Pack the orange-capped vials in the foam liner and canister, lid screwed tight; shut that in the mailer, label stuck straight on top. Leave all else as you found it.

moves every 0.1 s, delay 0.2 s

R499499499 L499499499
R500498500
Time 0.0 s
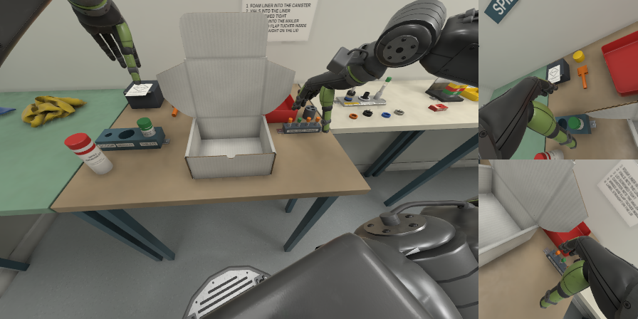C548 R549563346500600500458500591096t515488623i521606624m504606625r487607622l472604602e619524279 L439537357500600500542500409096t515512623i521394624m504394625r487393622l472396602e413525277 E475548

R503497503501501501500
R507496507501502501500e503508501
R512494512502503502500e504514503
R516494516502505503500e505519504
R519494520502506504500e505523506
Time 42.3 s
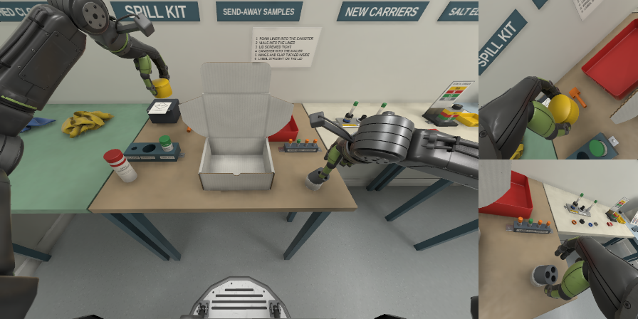C546 R564589328487599511558498582062t515508625i524585626m506586625r490541566l478539559e625552274 L440551379502599511483511402050t515486624i523421625m506422625r490457556l478458551e396543296 E500546

R506499495508500509500
R505500495507500508500
R503501496505500506500
R501501498503500503500
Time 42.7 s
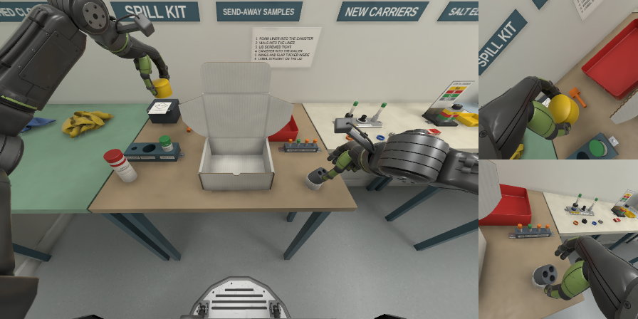C546 R566589327475595521557497582062t515508625i524585626m506586625r490541566l478539559e631554260 L440551379502599511483511402050t515486624i523421625m506422625r490457556l478458551e396543296 E500546

R500501499
R500501499501500501500
hold
hold
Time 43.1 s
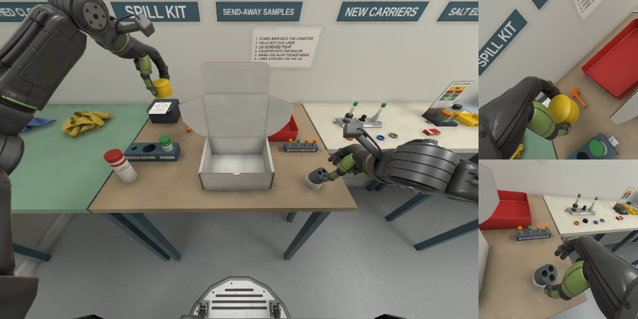C546 R567590326469592526558496582062t515508625i524585626m506586625r490541566l478539559e633554254 L440551379502599511483511402050t515486624i523421625m506422625r490457556l478458551e396543296 E500546

R499501499499501499500t500505500i500496500m500495500 Lt500482497i500509499
R498503500i500498500m500498500
R496506501499500500500i500497500m500496500
R495509501499500500500t500504500
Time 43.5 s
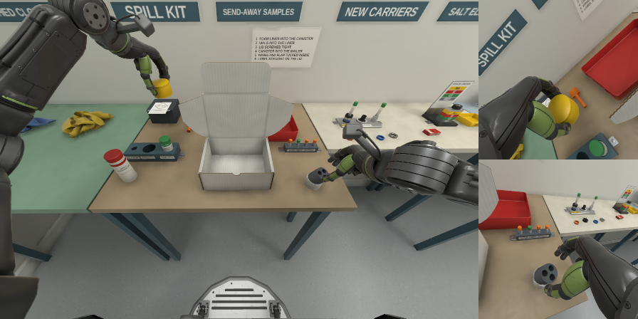C546 R567590326470592526558496581058t515510625i524583626m506583625r490541566l478539559e633554254 L440551379502599511483511402050t515486624i524421625m506422625r490457556l478458551e396543296 E500546

R495511501t500499500i500500499m500499500
R496511502t500499500i500499500
R497507501t500499500
R498504500 Lt502482497m499509498
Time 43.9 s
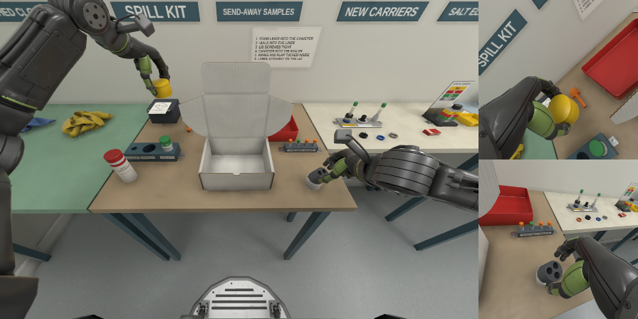C546 R565595327470592525558497581053t515513625i524582625m506581625r490541566l478539559e632556257 L440551379502599511483511402050t515486624i524421625m507422625r490457556l478458551e397543296 E500546

R499502500m500499500
hold
hold
Rt500506500i500495500m500495500
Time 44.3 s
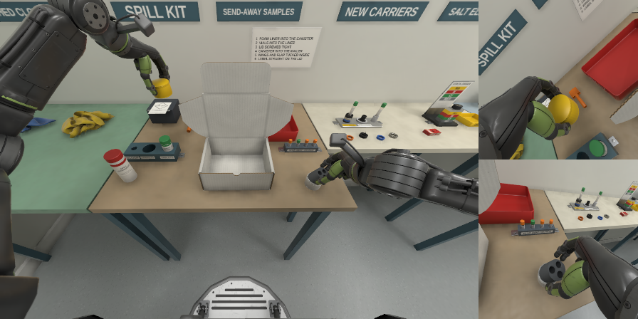C546 R564597328470592525558497581053t515513625i524581626m506581625r490541566l478539559e631557258 L440551379502599511483511402050t515486624i524421625m506422625r490457556l478458551e396543296 E500546

Rt500510500m500495500
Rt500505500i500495500m500495500
Rt500504500i500494500m500495500
Rt500502499i500498499m500498499
Rt500507498i499497499m500497499r500500499l501500499
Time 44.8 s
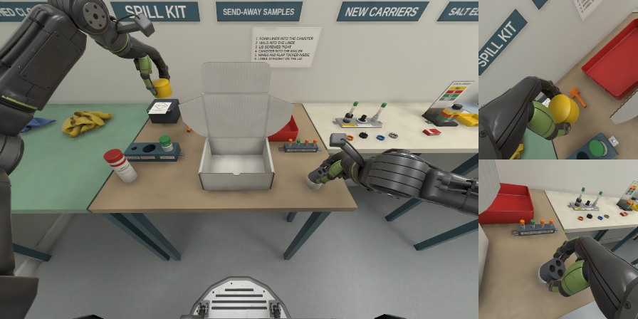C546 R564597328470592525558497581041t515520625i524576626m506576625r490541566l478539559e631557258 L440551379502599511483511402050t515486624i524421625m506422625r490457556l478458551e396543296 E500546

Rt501512498i499496499m500496499r500500497l501500497
Rm500496499
Ri500494500m500495499r500500497
Rt501510498i500493499m500494498r500500497l500500498
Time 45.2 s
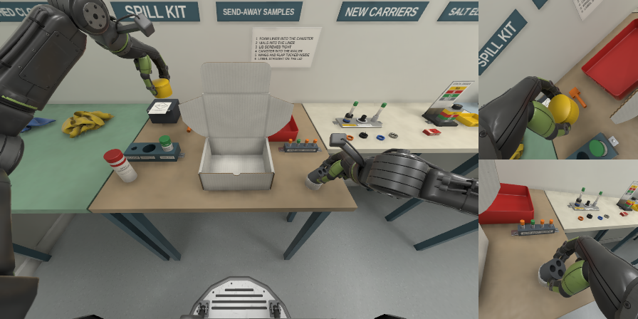C546 R564597328470592525558497581038t515521624i523574625m506574625r490541564l479539558e631557258 L440551379502599511483511402050t515486624i524421625m506422625r490457556l478458551e396543296 E500546

Rl500500498
Rt500510498i499493499m500494499r500500497l500501498
hold
Rr500501497l500501498
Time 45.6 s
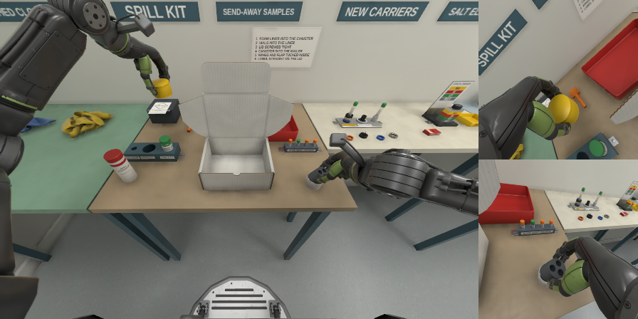C546 R564597328470592525558497581035t515523624i524573625m506572624r490540561l479539555e631557258 L440551379502599511483511402050t515486624i524421625m506422625r490457556l478458551e396543296 E500546

R500497499499500499500
R500495499498500498500t501509498i500496499m500497499l500501498
R498494500497500496500t501507499i500497499r499501498
R497494501494500493500t501506499m500498499r499501499
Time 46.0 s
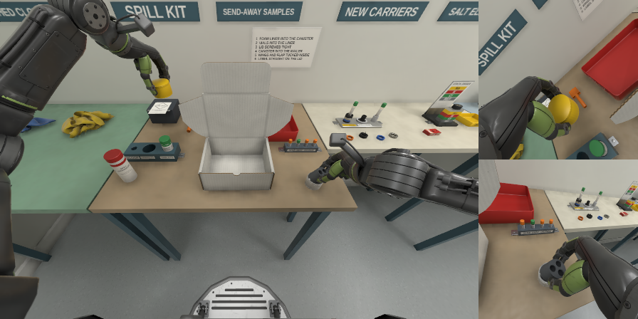C546 R564597328470592525558497581033t515523624i523571625m506571625r490541558l479541553e631557259 L440551379502599511483511402050t515486624i524421625m506422625r490457556l478458551e396543296 E500546

R496495503491500490500t501505500i500498500e487494531
R495496505490500488500
R494496505489500487500r500501501l500500501
R494497504490500488500t501504499m500498500r500500501
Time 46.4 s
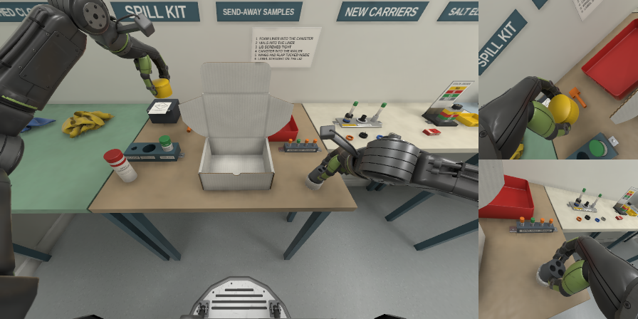C546 R564595328477596518558498581033t515524624i524571625m506571625r490542556l478541551e628555267 L440551379502599511483511402050t515486624i524421625m506422625r490457556l478458551e396543296 E500546

R496498502492500490500t501503499m500499500r500500502l501499502
R498498501495500494500t500502499r500499503l501499502
R499498500498500497500t500501500i500498500r500499503l501499503
Ri500499500r500499503
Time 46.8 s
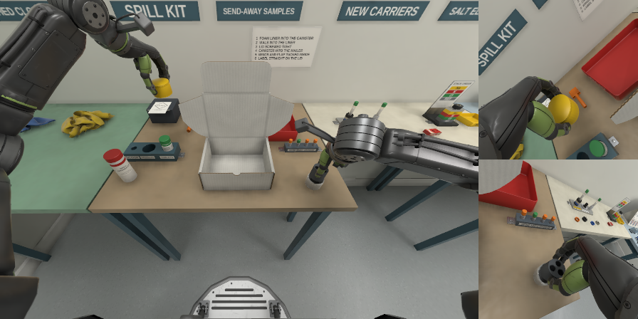C546 R563594330497600501558501581033t515523624i524572625m507571625r490542558l478541553e620553281 L440550379502599511483511402050t515486624i524421625m506422625r490457556l478458551e397543296 E500546

Rt500502500l500499502
hold
Rm500500501r500500501
R500500499501500501500t500502500r500500501l501500501
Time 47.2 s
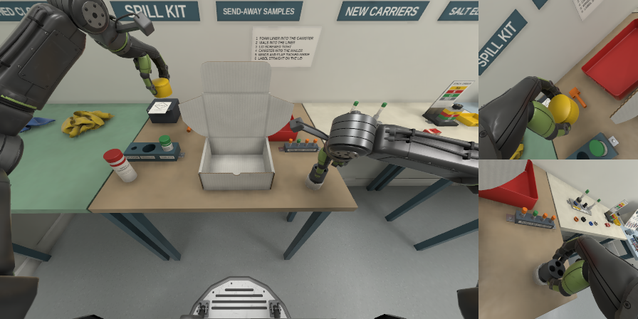C546 R563594330500600499558501581034t515522624i524572626m507571625r490541561l479540556e619552283 L440550379502599511483511402050t515486624i524421625m506422625r490457556l478458551e397543296 E500546

R501500498502500501500r500500502 Lt503482497
R501501498503500501500
R501502498503500502500m500499499l500500501
R501504498i500499500
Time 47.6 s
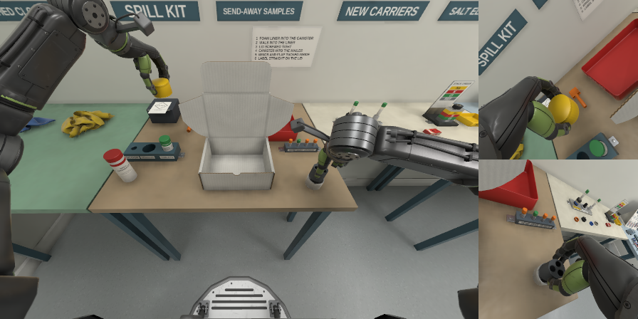C546 R563594330499600501558500581035t515522625i524572626m507572626r490541563l479539557e620553282 L440550379502599511483511402050t516486624i524421625m506422625r490457556l478458551e397543296 E500546

R501504498502500501500t501502500
R501505499 Lt500482497i499509499
R500505499
R500504499
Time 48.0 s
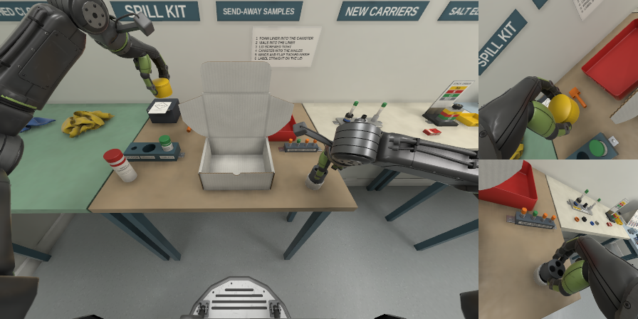C546 R563596330497600504558499581035t515522625i524572626m507572625r490541564l479539558e621554280 L440550379502599511483511402050t517486624i524421625m506422625r490457556l478458551e397543296 E500546

hold
R500501499t500502499r500500501
hold
hold
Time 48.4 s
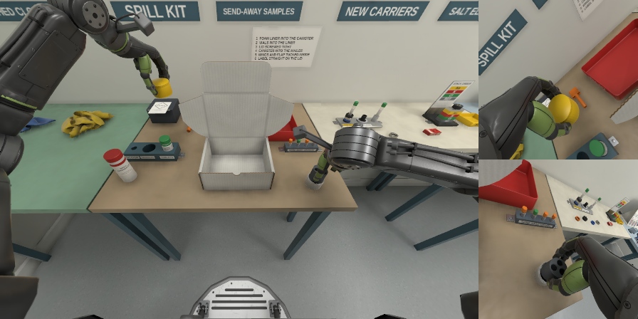C546 R563597330497600505558498581035t516522625i524572626m507572625r490541564l479539558e621555280 L440550379502599511483511402050t516486624i524421625m506422625r490457556l478458551e397543296 E500546

Rt500503500
hold
Rt500501500i500499500
Rt500499500i500501500m500501500 Lt499482497m501508498
Rt500496500i500503500m500504500
Rt500494500i500506500m500506500
Rt500494500i500506500l500500501
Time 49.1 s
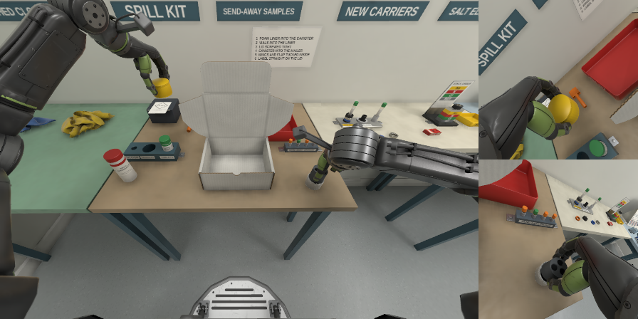C546 R563598330497600504558498581036t516522625i524572626m507572625r490541565l479539558e621555280 L440550379502599511483511402050t516486624i524421625m506422625r490457556l478458551e397543296 E500546

Rt500497500r500500501
Ri500501500m500501500
Rl501500501
Rt499500500 Lt502482497
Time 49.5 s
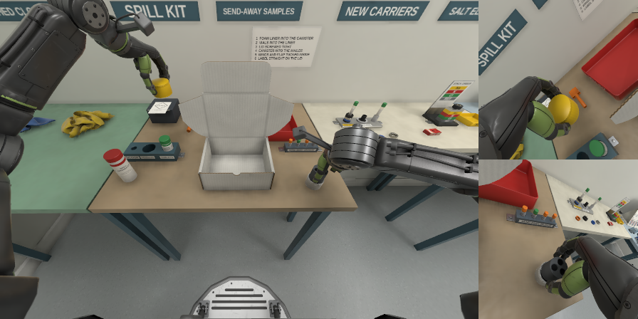C546 R563598330497600504558498581048t516515625i524579626m507578625r490541565l478539559e621555279 L440550379502599511483511402050t515486624i524421625m507422625r490457556l478458551e397543296 E500546

hold
hold
R500496499t500499500i499501500m500501500
R500492500
R500487500499500499500
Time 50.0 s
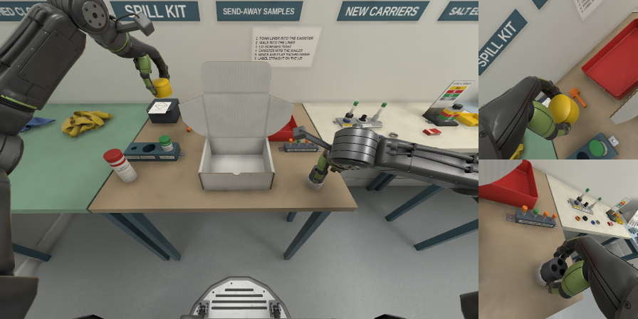C546 R563598330497600504558498581048t515515625i524579626m507578625r490541566l479539559e621555279 L440550379502599511483511402050t515486624i524421625m507422625r490457556l478458551e397543296 E500546

R500483500497500498500
R499485500497500498500
R499489500498500498500
R500494500499500499500
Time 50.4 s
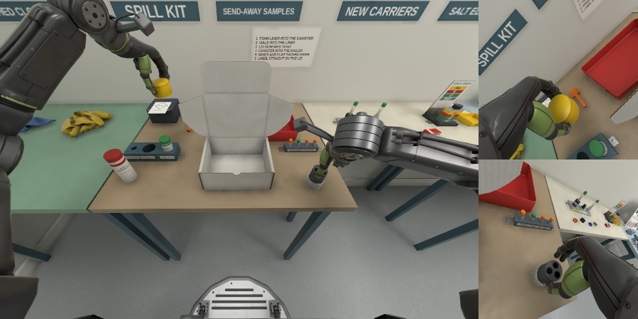C546 R563592330499600502558499581050t515514625i523579626m507579625r490541566l479539559e620553281 L440550379502599511483511402050t515486624i524421625m507422625r490457556l478458551e397543296 E500546

hold
R500499498
Rt500505500i500495500m500495500
hold
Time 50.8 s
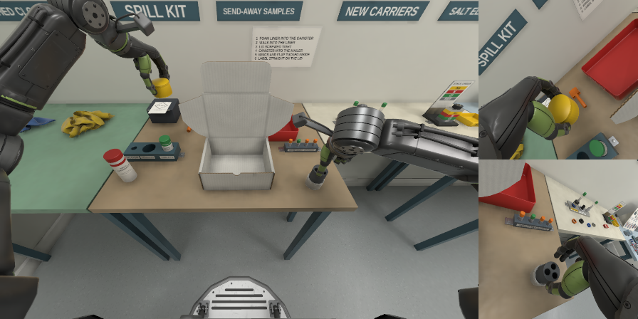C546 R563590330500600500558500581050t515514625i523579626m507579625r490541566l479539559e619552282 L440550379502599511483511402050t515486624i524421625m507422625r490457556l478458551e397543296 E500546

Rt500505500i500494500m500495500
Rt500505500i500494500m500495500 Lt503482497
Rt500504500i500494500m500495500
Rt500505500i500494500m500495500
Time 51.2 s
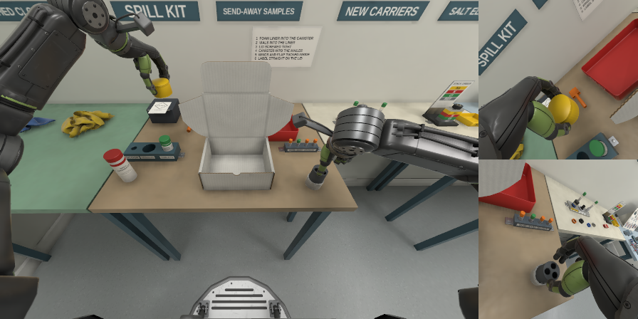C546 R563590330500600500558500581039t515519625i523573626m507573625r490541566l479539559e619552282 L440550379502599511483511402050t515486624i524421625m507422625r490457556l478458551e397543296 E500546

Rt500505500i500493500m500495500
Rt500505500i500493500m500495500
Rt500505500i500493500m500495500
Rt500505500i500493500m500495500 Lt500482497
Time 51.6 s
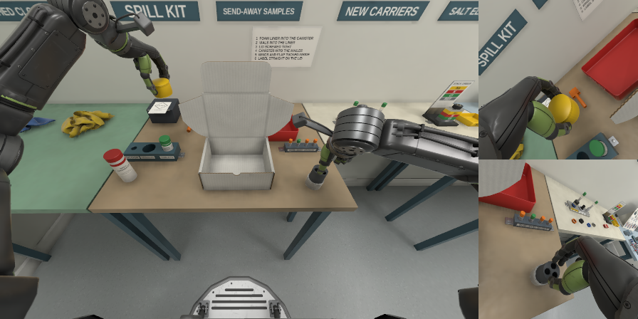C546 R563590330500600500558500581026t515525625i523565626m507567625r490541566l479539559e619552282 L440550379502599511483511402050t517486624i524421625m507422625r490457556l478458551e397543296 E500546

Rt500505499i500493499m500495500
Rt500506500i500493499m500495500
Ri500494500m500495500
Rt500504500i500495500m500495500
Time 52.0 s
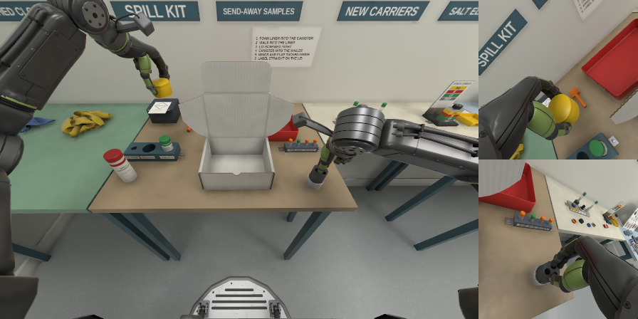C546 R563590330500600500558500581012t515531624i523556625m507561625r490541566l479539559e619552282 L440550379502599511483511402050t516486624i524421625m507422625r490457556l478458551e397543296 E500546

Rt500505500m500495500
Rt500505500m500495500
Rt500505500m500495500
Rt500505500
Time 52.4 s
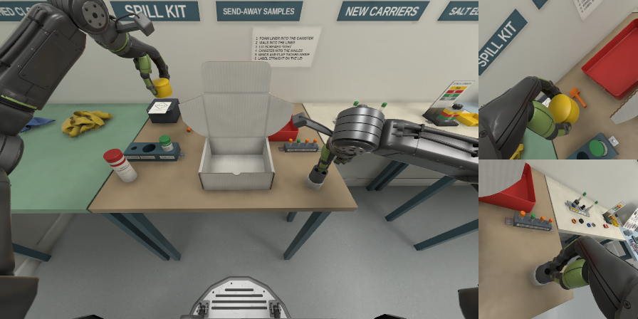C546 R563590330500600500558500581000t515537625i523551625m507554625r490541566l479539559e619552282 L440550379502599511483511402050t516486624i524421625m507422625r490457556l478458551e397543296 E500546

Rt500505498i500498499m499498499
Rt501509497i499496499m499496498r500500498l500500498
Rt500508497r500500497l500500497
Rt500504499i499498499m500498499r500500497
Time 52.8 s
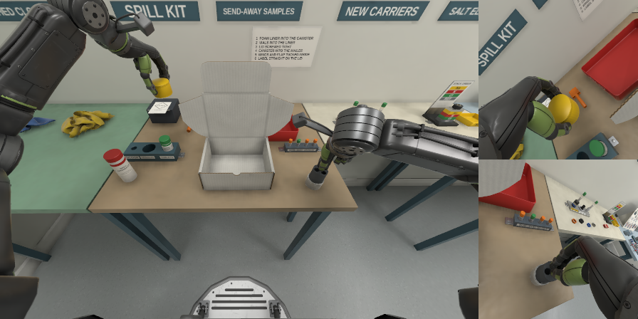C546 R563590330500600500558500581000t515541624i524550625m506551625r490541566l479539559e619552282 L440550379502599511483511402050t516486624i524421625m507422625r490457556l478458551e397543296 E500546

R500501500r500500497l500500498
R500503500r500500497l500501498
R500507499r500501498
R500509498
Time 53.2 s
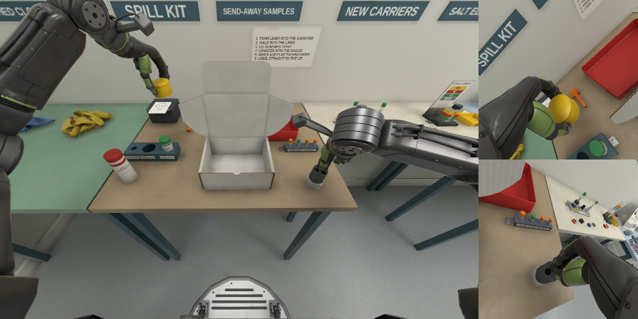C546 R563591330500600500558500581000t515541624i523550625m506550625r490541562l479539556e619552282 L440550379502599511483511402050t516486624i524421625m507422625r490457556l478458551e397543296 E500546

R500512498t501505498i500497499m500498499
R500515498t501510496i499495498m500496498r500500499l500500499
R501518498t501511496m500495498r500501498l500501498
R501520498i498495498r500501497e501504499
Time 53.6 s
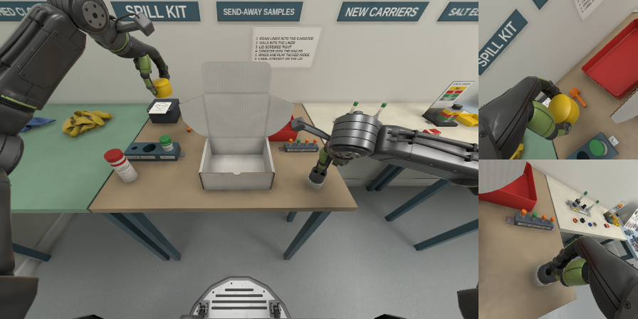C546 R563593331500600501558499581000t515542624i524550625m506550624r490541560l478540555e620553282 L440550379502599511483511402050t516486624i524421625m507422625r490457556l478458551e397543296 E500546

R502520498t500508498i499494499m499497499l500501498
R502519498t500506498i499495499m499499499
R502519498r500500501l501499501
R502518498i499498499m500498499
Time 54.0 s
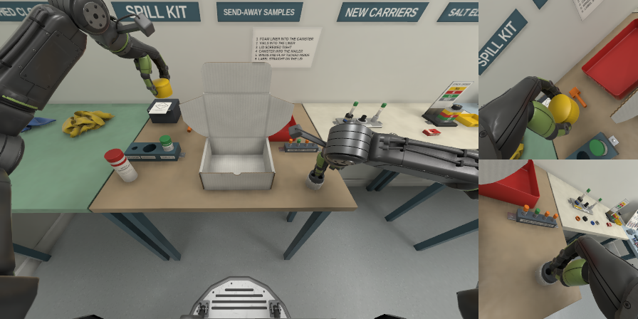C546 R563598331500600501558499581000t515542624i524549625m506549625r490542558l478542552e620554282 L440551379502599511483511402050t516486624i524421625m507422625r490457556l478458551e397543296 E500546

R502519498t501507498i499497499m500497499
R501519498t501508497i499497498m500496498r499500499l500500499
R501518498t502509497i498496498l500501499
R501517498m500496498r500501498l500501498
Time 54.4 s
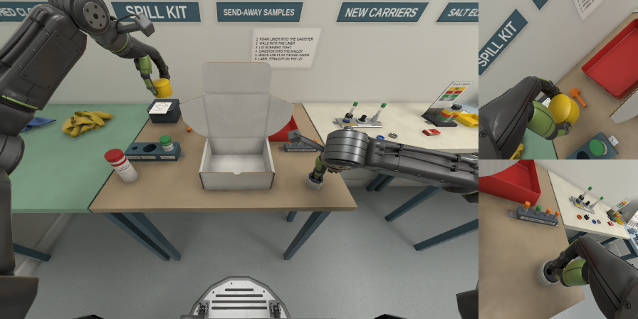C546 R563601331499600502558499581000t515543623i524549625m506550625r490542559l479540553e620556282 L440551379502599511483511402050t516486624i524421625m507422625r490457556l478458551e397543296 E500546

R501516497r500501498
Rt502505498i499496499m500498499r500500499
Rr500499501l500499501
hold
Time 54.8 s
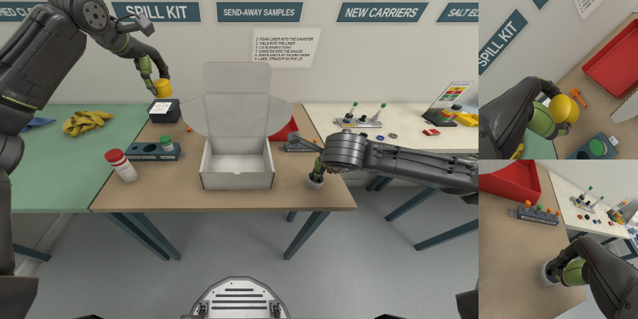C546 R563602331499600503558498581000t514543623i523549625m506550625r490543557l478541552e620557282 L440550379502599511483511402050t516486624i524421625m507422625r490457556l478458551e397543297 E500546

Ri500499499r500500502l500499502 Lt499482497
Rt502507498m500497499
R501512497
R501506498t502509498i499496499m500496499r500500499l501501499
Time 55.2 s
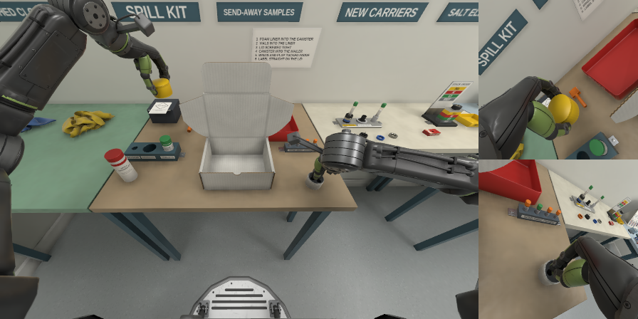C546 R563602331499600502558499581000t514543623i523548625m506550624r490542558l478540553e620557282 L440550379502599511483511402050t516486624i524421625m507422625r490457556l478458551e397543296 E500546

R501499498t502510497i499495498r500501498
R501487498l500501498 Lt502482497
R500476498m499496498r500501498
R499474498
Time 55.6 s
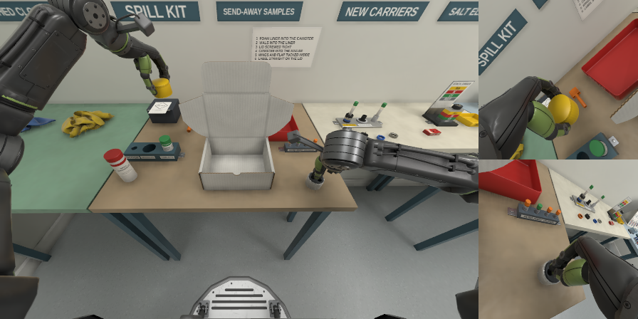C546 R563601330500600500558500581000t514543624i524548625m507550625r490543557l479541552e620556282 L440551379502599511483511402050t514486624i524421625m507422625r490457556l478458551e397543296 E500546

R499481499
R500489500
hold
hold
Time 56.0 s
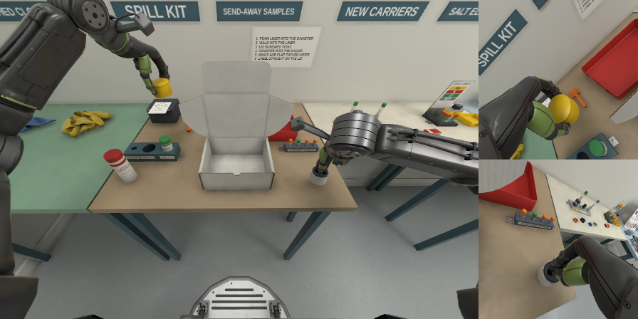C546 R563592330500600500558500582000t513543624i524547625m506550625r490543556l478542551e619553282 L440550379502599511483511402050t515486624i524421625m507422625r490457556l478458551e397543296 E500546

hold
Rm500496498
Rt502506498i499500500
Rt502491502i501516504m499489487r500500501
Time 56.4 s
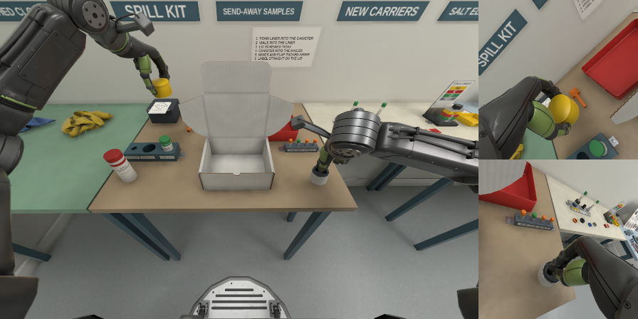C546 R563592330500600500558500581000t513543624i524547625m506551626r490543556l478542551e619553282 L440550379502599511483511402050t515486624i524421625m507422625r490457556l478458551e397543296 E500546

Rt500471504i497540504m498485469r500499502l501500501
Rt500458503i494550501m500488455r500498506l501499504
Rt500452499i494545497m501494459r500498508l501498506
Rt502469496i494522495m501506479l500499504 Lt503482497m499509498
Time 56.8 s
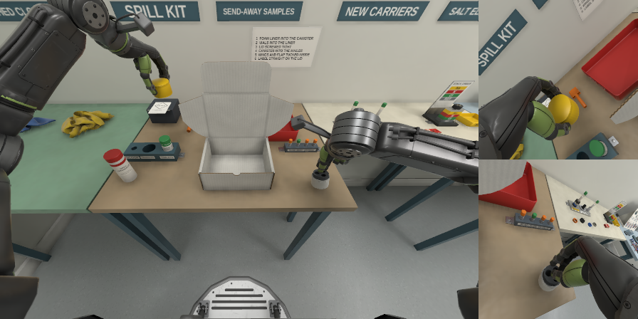C546 R563592330500600500558500581013t514528627i524572629m505540606r490542558l478541552e619553282 L440550379502599511483511402050t515486624i524421625m507422625r490457556l478458551e397543296 E500546

Rt502483496i496511496m501504492r500499504
Rt501493498l500500502
hold
R500499500t500511501i499493500l500499502
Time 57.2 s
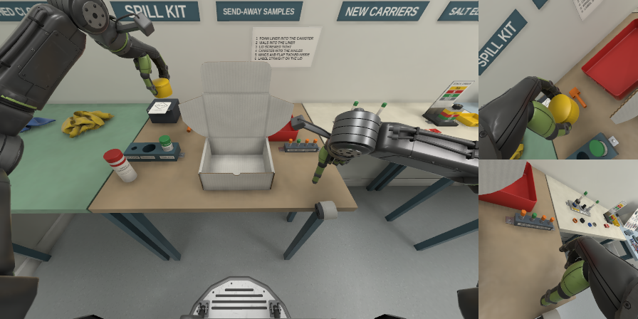C546 R563592330500600500558500581067t515491624i517602625m506543575r490540565l478540557e619553282 L440550379502599511483511402050t517486624i524421625m506422625r490457556l478458551e397543296 E500546

R502498505500498500500t500517501i499488500 Lt500482497
R504497512500496500500t500515501
R507495522500494500500t500513500i500489500e501497498
R509495531500492500500t500514500i500487500e502496498
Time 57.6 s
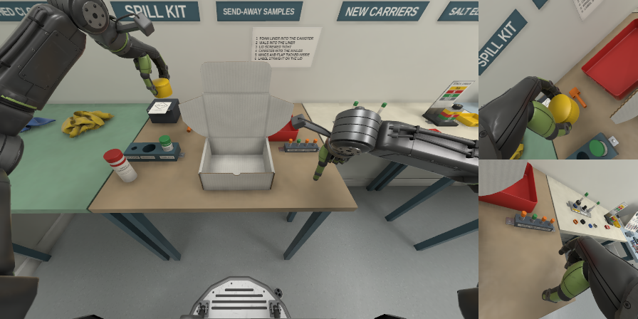C546 R563592332500600500556500583051t515502624i515592625m506544575r490540566l478539559e619553282 L440550379502599511483511402050t517486624i524421625m506422625r490457556l478458551e397543296 E500546

R511496539500489500500t500513500i500487500e500498500
R513498545500487500500t500511500i500488500e499502502
R514500547501485500500t500509500i500489500e497503504
R514503546501485500500t500507500i500495500e495504507
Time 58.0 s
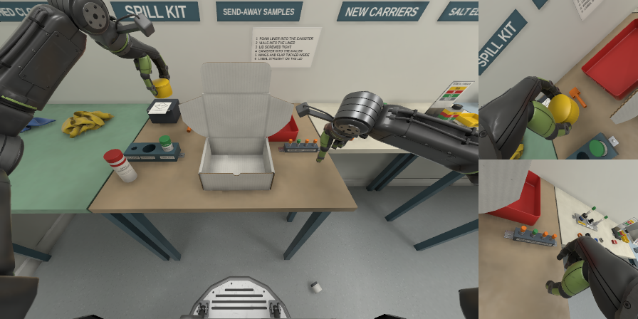C546 R567590347500600499544501590028t515517624i515577625m506544575r490540566l478539559e620551282 L440551379502599511483511402050t516486624i524421625m506422625r490457556l478458551e397543296 E500546

R512505540501486500500t500502500i500496500e495504508
R509504532501488500500e493503509
R506502523501492500500t500504499i501493499m500500498r500500499l501500499e494503507 Lt499482497
R504501514501495500500t500501500i500499500m499500500r499500500l501500500e496501505
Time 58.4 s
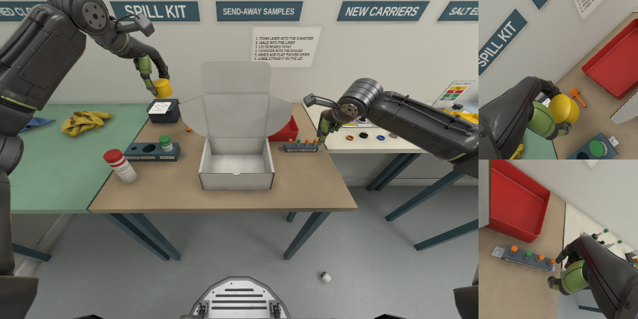C546 R573592366500600499524501597018t515524624i515570625m506543575r490540566l478539559e617553284 L440551379502599511483511402050t516486624i524421625m506422625r490457556l478458551e396543295 E500546

R502501506t500505499i500496499m500500499
Rt500499500i500502500m500500501r500500501l500500501
Ri500502500
hold
